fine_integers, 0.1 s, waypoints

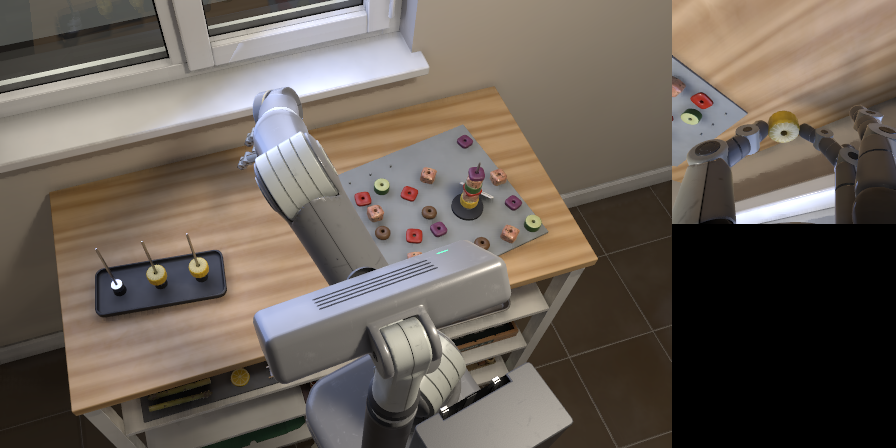R 695 -57 1003, 27 -12 -96, 67 74 10, 39, tips 0 -32 175, 30 94 177, 0 30 177, -30 95 176. Base. Camera -228 314 2266, 48 -26 -84, -48 -88 0
69541,-5669,100264,10434,26429,-110,3852,0,-3230,17531,3034,9449,17657,0,2951,17743,-3034,9483,17600,0,0,0

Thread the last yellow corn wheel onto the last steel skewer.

69494,3397,101901,10509,26404,-130,2437,0,-2469,17340,3034,9410,17674,0,1960,17479,-3034,9555,17599,15,6,-8
